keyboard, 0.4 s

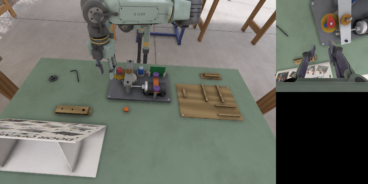R -116 428 426, 1 100 0, 96 -1 -29, 40. Base. Camera 1411, 3 80 60, 100 -4 0

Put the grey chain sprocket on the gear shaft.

> a105 f22 w25 q4
